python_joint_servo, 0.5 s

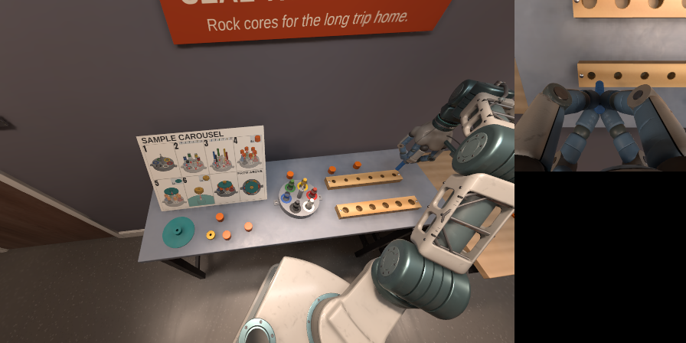R joints 21 -22 37 69 1 74 -83, 687 -60 149, 0 0 -100, 13 99 0, 9, tips 0 -13 157, 13 0 157, 0 14 157, -15 0 157. Torso joints 553. Base. Head 31 55. Camera 2 200 714, 49 29 -82, 51 -86 0
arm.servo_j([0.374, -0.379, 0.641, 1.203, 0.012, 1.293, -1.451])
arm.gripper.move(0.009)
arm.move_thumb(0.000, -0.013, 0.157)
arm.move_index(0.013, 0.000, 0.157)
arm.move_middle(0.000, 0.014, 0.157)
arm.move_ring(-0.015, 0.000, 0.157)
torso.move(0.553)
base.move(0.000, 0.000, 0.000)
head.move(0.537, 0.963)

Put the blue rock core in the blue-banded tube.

arm.servo_j([0.385, -0.586, 0.332, 1.466, 0.012, 1.346, -1.257])
arm.gripper.move(0.000)
arm.move_thumb(0.000, -0.004, 0.152)
arm.move_index(-0.002, 0.000, 0.148)
arm.move_middle(0.000, -0.001, 0.149)
arm.move_ring(-0.001, 0.000, 0.149)
